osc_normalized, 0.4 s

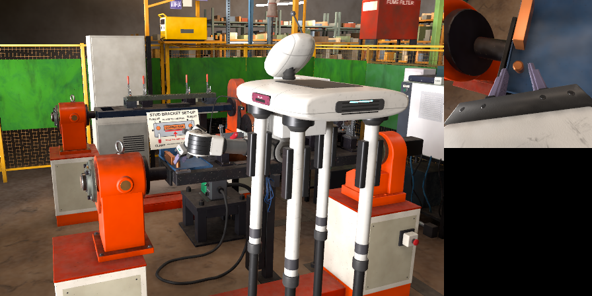R 705 300 1023, 61 25 -75, 38 -92 1, 42. Base. Camera -1309 882 1602, 90 -36 -24, -37 -93 0

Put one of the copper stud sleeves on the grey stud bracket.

[0.093, 0.040, -0.119, -0.001, 0.002, -0.043, 0.24, 0.000, 0.000, 0.000]
